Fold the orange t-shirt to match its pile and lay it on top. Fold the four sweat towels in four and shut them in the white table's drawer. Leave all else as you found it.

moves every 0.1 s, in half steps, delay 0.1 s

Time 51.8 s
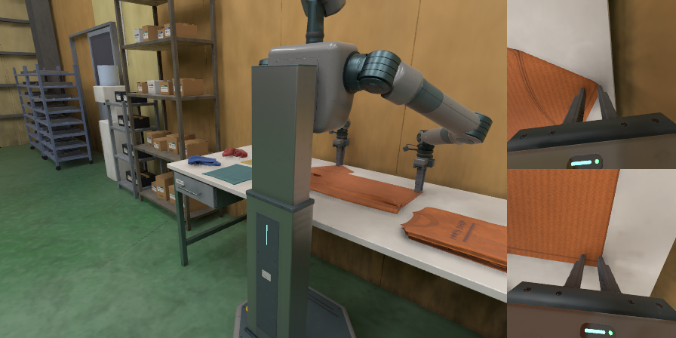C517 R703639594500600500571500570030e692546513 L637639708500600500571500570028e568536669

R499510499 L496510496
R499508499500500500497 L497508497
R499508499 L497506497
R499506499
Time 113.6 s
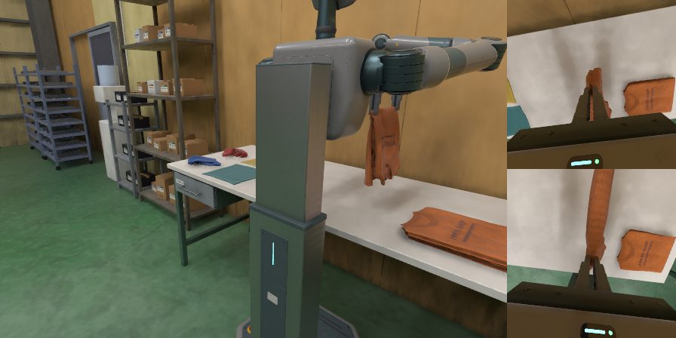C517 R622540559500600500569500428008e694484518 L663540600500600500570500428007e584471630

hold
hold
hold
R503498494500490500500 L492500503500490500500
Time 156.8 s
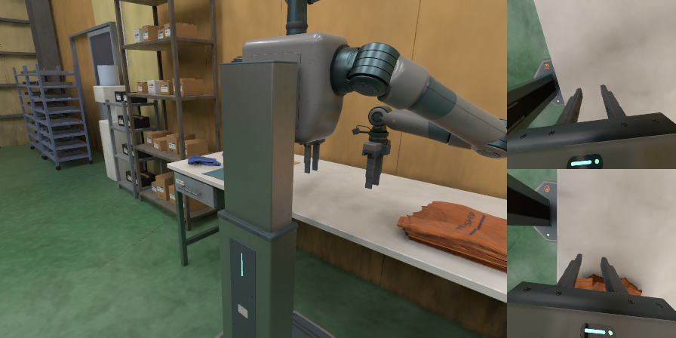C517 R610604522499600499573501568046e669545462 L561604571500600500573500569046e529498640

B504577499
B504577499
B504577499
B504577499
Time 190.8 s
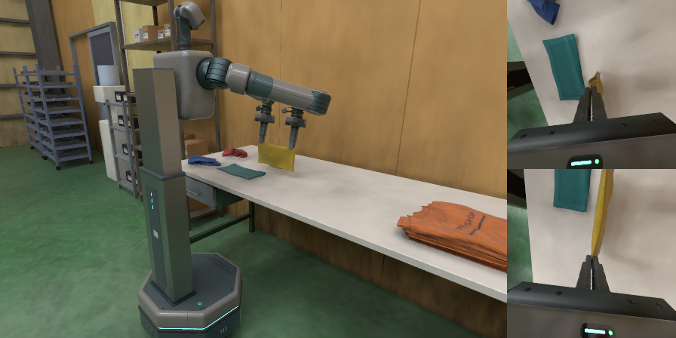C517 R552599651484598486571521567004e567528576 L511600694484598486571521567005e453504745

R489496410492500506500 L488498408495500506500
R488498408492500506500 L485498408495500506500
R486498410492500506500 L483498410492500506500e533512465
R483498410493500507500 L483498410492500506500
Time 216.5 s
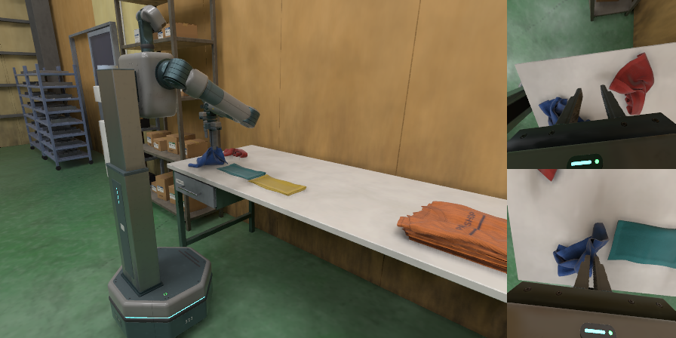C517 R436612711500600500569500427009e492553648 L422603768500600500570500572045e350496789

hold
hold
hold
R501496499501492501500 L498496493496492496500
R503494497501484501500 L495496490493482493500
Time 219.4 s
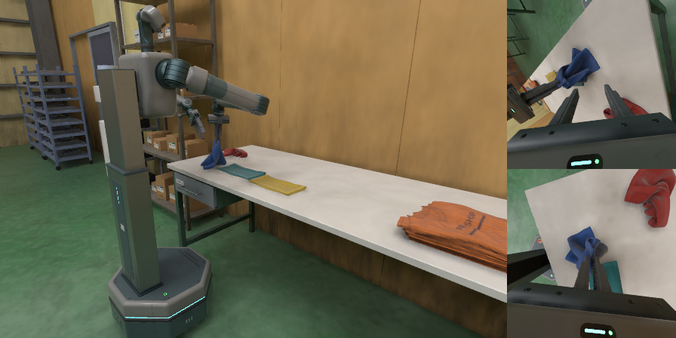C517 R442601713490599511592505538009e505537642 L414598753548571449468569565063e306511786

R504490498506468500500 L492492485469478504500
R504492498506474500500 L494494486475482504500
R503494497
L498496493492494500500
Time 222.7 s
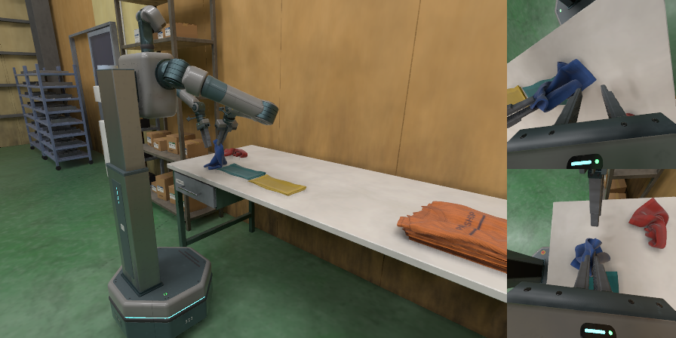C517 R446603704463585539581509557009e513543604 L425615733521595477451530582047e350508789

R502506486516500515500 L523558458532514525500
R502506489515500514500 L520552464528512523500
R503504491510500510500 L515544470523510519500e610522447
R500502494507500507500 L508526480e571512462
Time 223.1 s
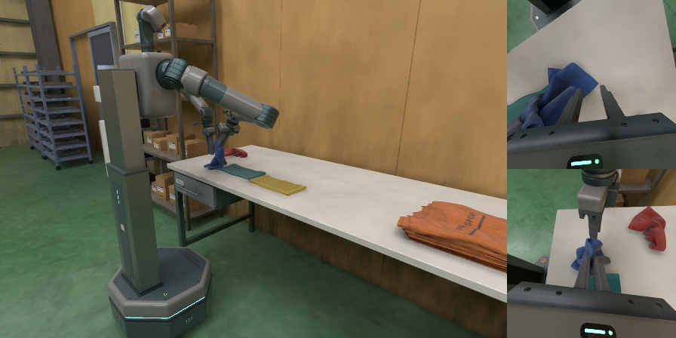C517 R447604702456577546580511558009e512546594 L430625726505600494455507589043e376513781

L503512491
hold
R496496502
hold
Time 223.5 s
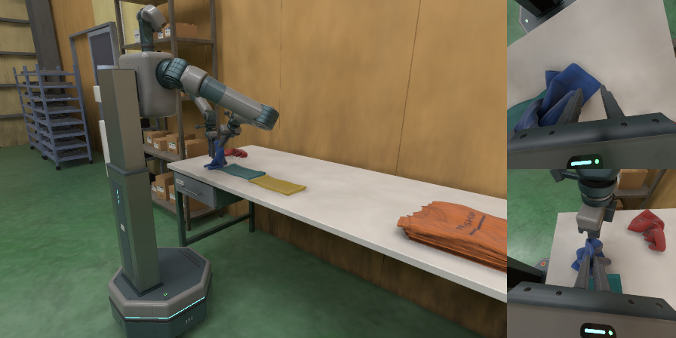C517 R448605701454574549580511559009e512546590 L431628723500600500457500590043e385514776

hold
hold
hold
R494498500 L496498502
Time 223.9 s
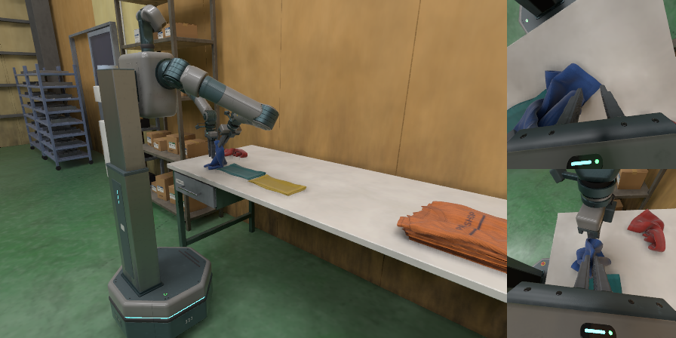C517 R448604701454574549580511559009e512546591 L431628723500600500457500590043e385514776

R493498502
hold
hold
hold
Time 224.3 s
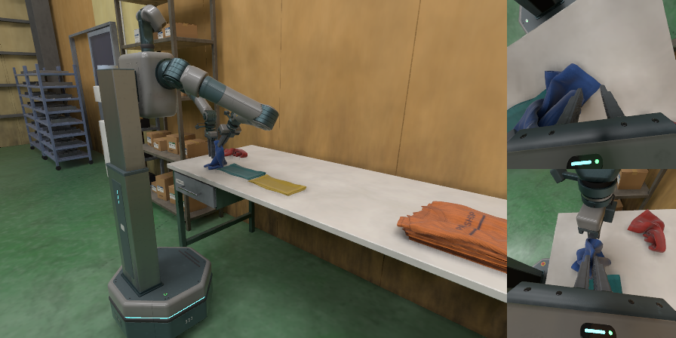C517 R447604701454574549580511559009e512546591 L431628724500600500457500590043e384514776

hold
L499506499500502500500
L498514496500506500500
L497524494500508500500
L497528494500510500500
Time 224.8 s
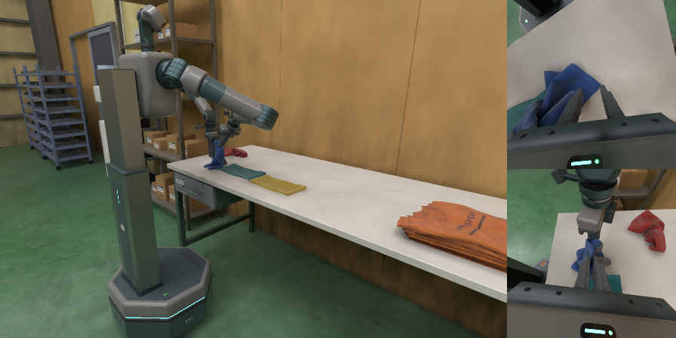C517 R447604701454574549580511559009e512546591 L431629723500600500458500591043e384515776

L497530494500510500500
L498530496500510500500
L497528494500508500500
L497522494500508500500
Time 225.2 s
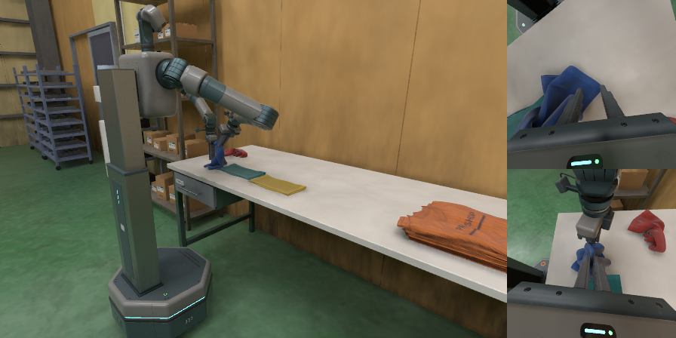C517 R447604701454574549580511559009e512546591 L431635723500600500465500593043e386519775

L497514497
hold
hold
L499498499
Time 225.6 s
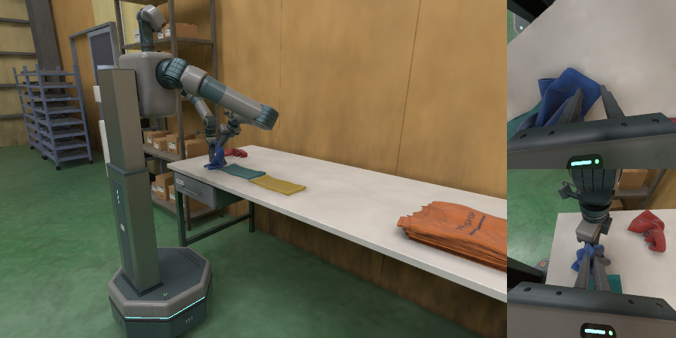C517 R447604701454574549580511559009e512546591 L431638722499600500467500594043e386520774

hold
hold
hold
L497500500
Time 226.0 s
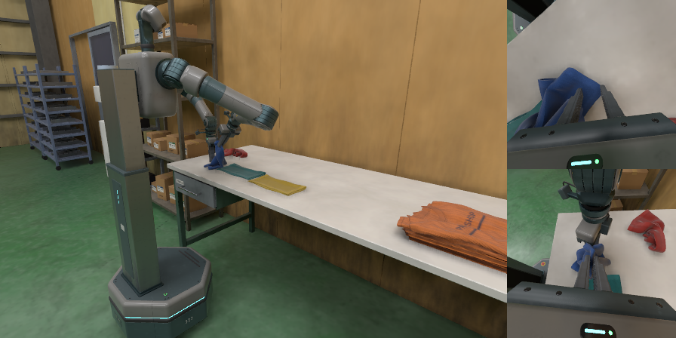C517 R447604701454574549580511559009e512546591 L431638722500600500467500594043e386521774

L497504500
L497506500
L499508499
L499508499
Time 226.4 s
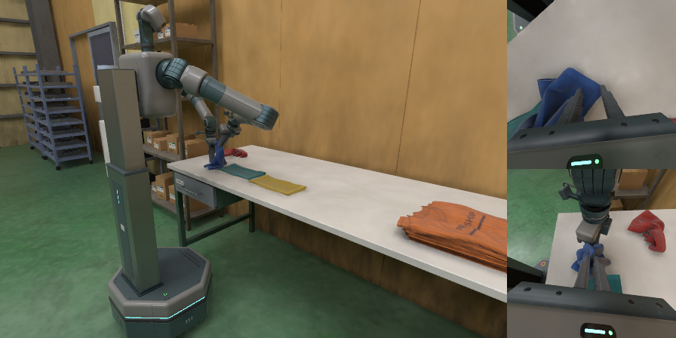C517 R447604701454574549580511559009e512546591 L431638722500600500467500594043e386521774

L499504499
L497500500500500500497
L497498500501500499496
L497500500
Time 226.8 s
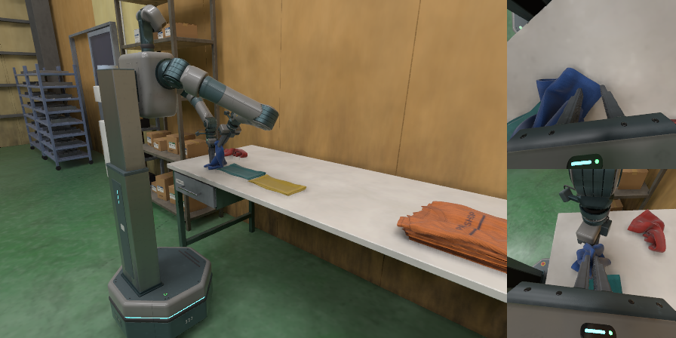C517 R447604701454574549580511559009e512546591 L431639722499600500467500594040e386522774

L499502499500500500503
L499504499500500500495
L500502494
L498502493500500500493
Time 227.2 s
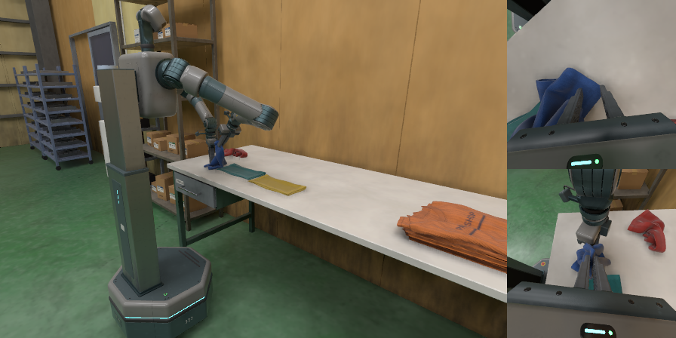C517 R447604701454574549580511559009e512546591 L431640722500600500467500594034e386522774

L500502492
L501502490500500500494
L501502490
L501504490500500500493
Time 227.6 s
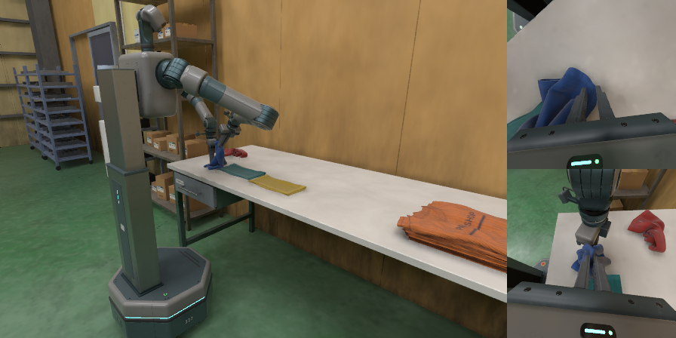C517 R447604701454574549580511559009e512546591 L431640721500600500467500594021e387523773

L501504490
L501502490500500500494
L501502490
L501504490
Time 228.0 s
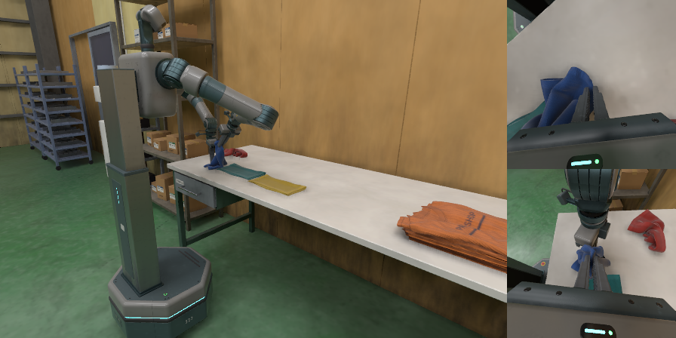C517 R447604701454574549580511559009e512546591 L432640720500600500467500594009e388523773

L501504490
L501502490
hold
hold
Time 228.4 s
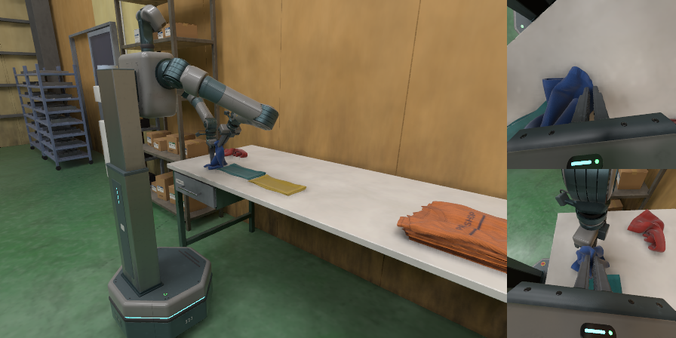C517 R447604701454574549580511558009e512546591 L432640718500600500467500594009e388524772

hold
hold
hold
L496500499
R498500496 L486490509
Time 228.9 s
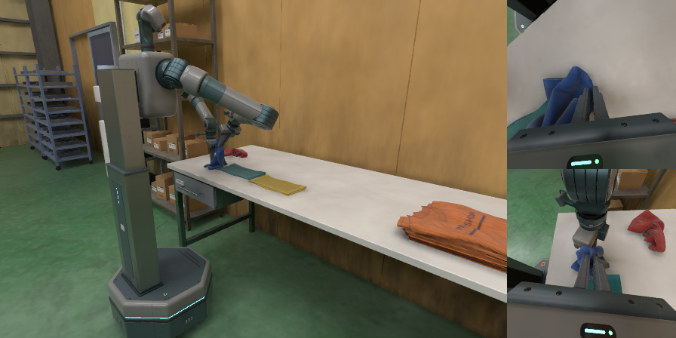C517 R447604701454574549580511558009e512546591 L432640718500600500467500594009e388524772

R501500493 L474478522
R501498493 L462464538500502500495
R499494499 L456454547499504499492
R494492503 L455450551497506497500e421468546
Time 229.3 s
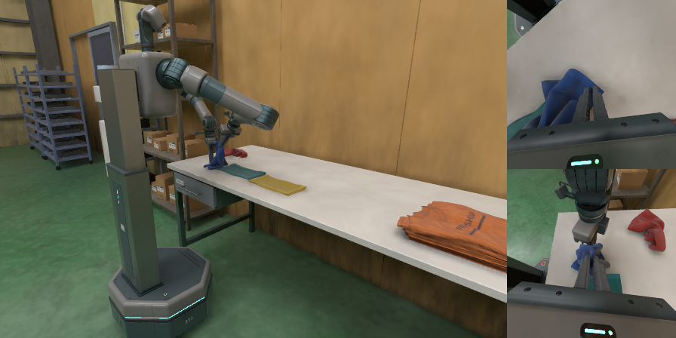C517 R448604700454574549580511559009e512546590 L429637721500600500467500595006e385521775

R493492504499500501500 L463456545496508496500e422480539
R494494503 Le446492526
hold
L497496500
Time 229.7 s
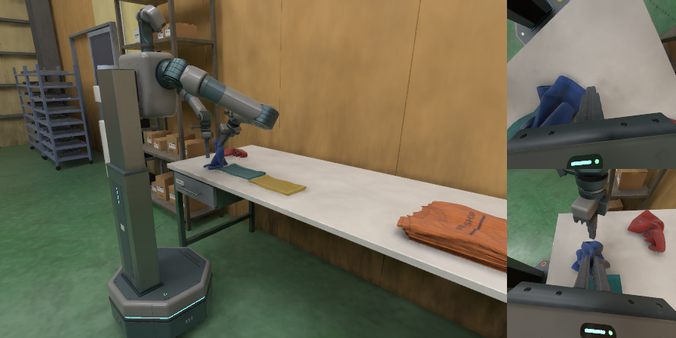C517 R447603701454574549580512558009e512546591 L423630729502600498471503596000e372517782

hold
hold
hold
hold
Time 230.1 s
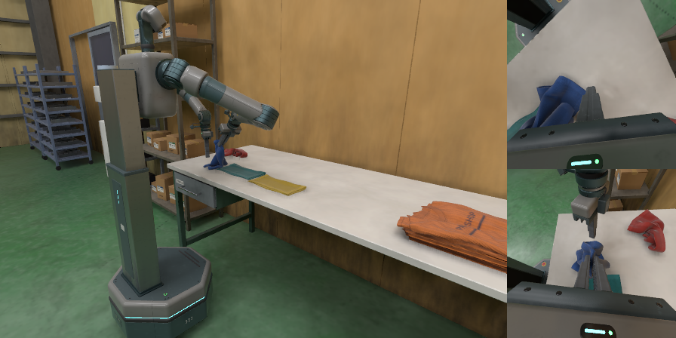C517 R447603701454574549580512558009e512546591 L423629729502600498471503596000e372516782

hold
hold
hold
hold
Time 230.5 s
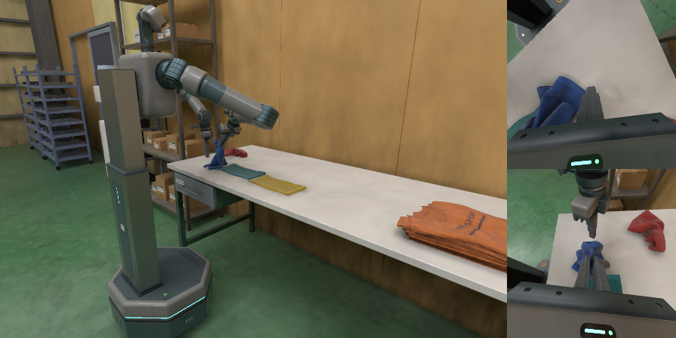C517 R447603701454574549580512558009e512546591 L423629729502600498471503596000e372516782

hold
hold
hold
hold
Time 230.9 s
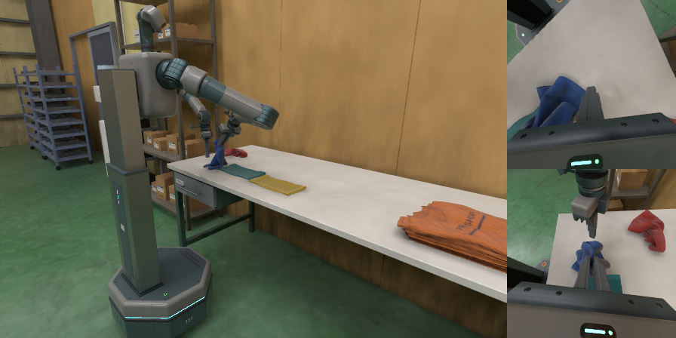C517 R447603701454574549580512558009e512546591 L423629729502600498471503596000e372516782

hold
hold
R500500497 L504500493500498500516
R503502494501500501500 L512500487501496501535
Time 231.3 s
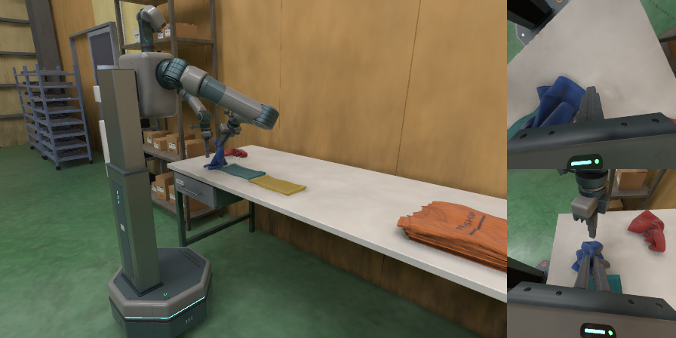C517 R447603701454574549580512558009e512546591 L423629729502600498471503596000e372517782

R507504490503500503500 L521502478503496503500
R507506487 L525504474504494504510
R507506487503500503500 L529506469
R507506487503500503500 L529508469503494503500
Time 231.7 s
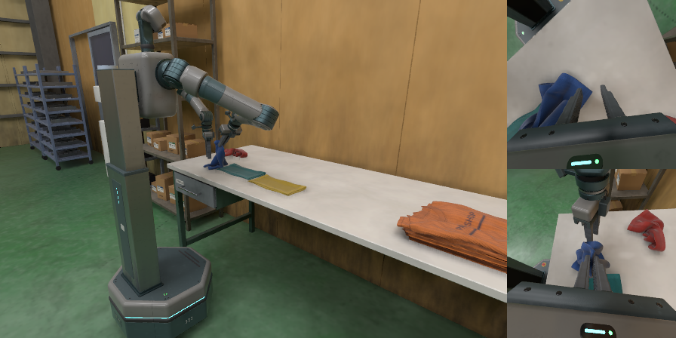C517 R448604700453573550580512558009e512546588 L426630726501600499469501595044e376518780

R505506491504500504500 L526510470
R504506493 L523514472500496500500
R503504494503498503500 L520520475500496500500
R503502494 L516526480
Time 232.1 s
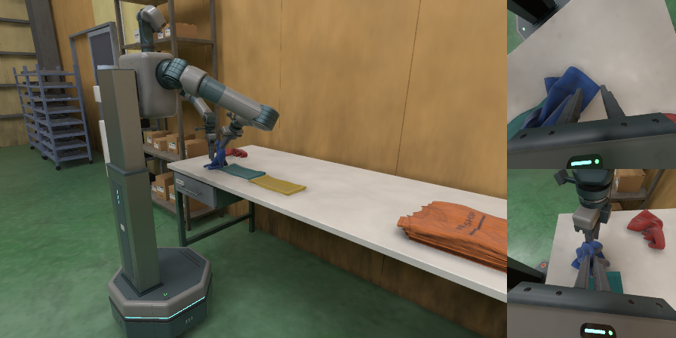C517 R450606698452571551580512558009e511546585 L431632721499600500467500594044e383521776

L510528487e518522484
L505524494e508516491
R496500499 L500516497e505508494
hold
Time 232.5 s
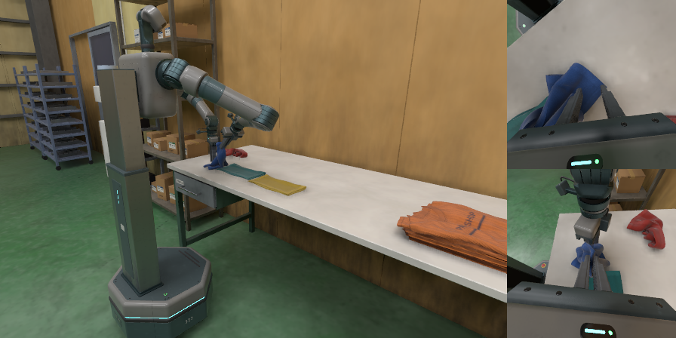C517 R451606698451571551580512559009e511546584 L433637719499600500465499594044e386525773

hold
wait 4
L496498502
hold
hold
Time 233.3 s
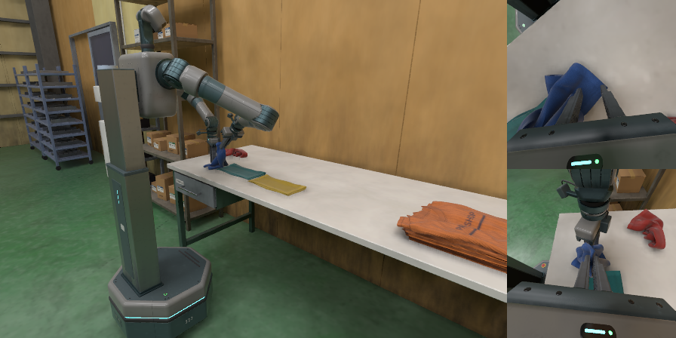C517 R450606698451571551580512559009e511546584 L433638718499600500465500594044e387525773

hold
hold
L500502500
L500506500
L499510499
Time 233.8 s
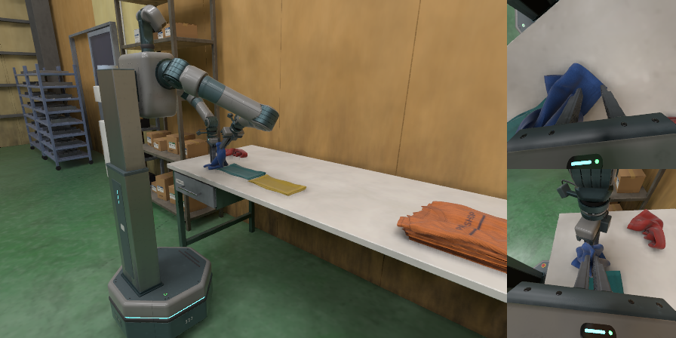C517 R450606698451571551580512559009e511546584 L433638719499600500465500594044e386525773

L497510500
L497508500
L497502500
hold
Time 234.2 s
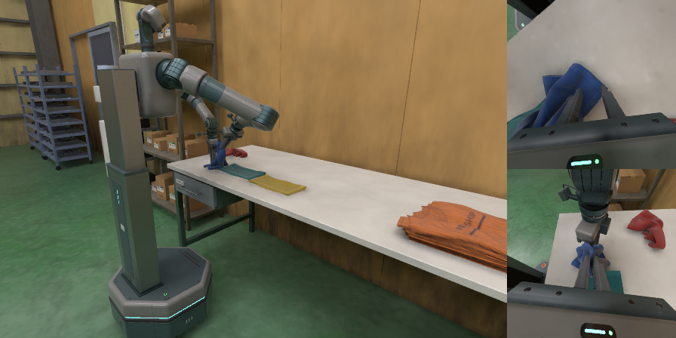C517 R450606698451571551580512559009e511546584 L433640719499600500465500594044e386527772

L497500500
L497502500
hold
L497502500500500500490
L496502504500500500490
L495502506500500500494
L495504509
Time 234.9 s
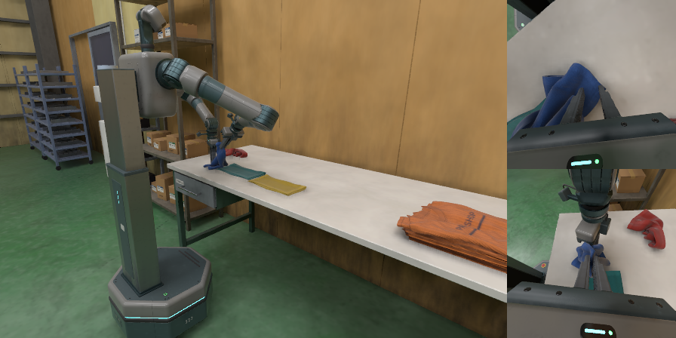C517 R450606698451571551580512559009e511546584 L433640719499600500465500594035e386527772

L495502509501500499494
L495502509
L495502509500500500495
L495504509
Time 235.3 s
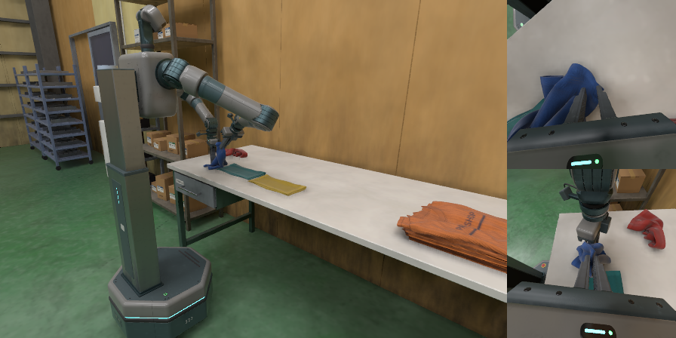C517 R450606698451571551580512559009e511546584 L433640720500600500465500594025e385526773

L495504509500500500493
L493502510
L492502509500500500496
L493504510
